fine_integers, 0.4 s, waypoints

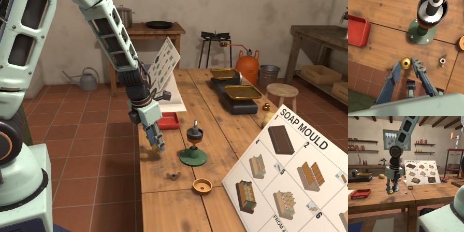R 436 159 58, 28 8 -96, 27 -96 0, 37. Camera 180 -560 577, 36 80 -47, 92 -39 3
43631,15903,5828,-30427,-4169,-4480,3655

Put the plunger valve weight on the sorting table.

43415,15955,2601,-30424,-4248,-4473,0
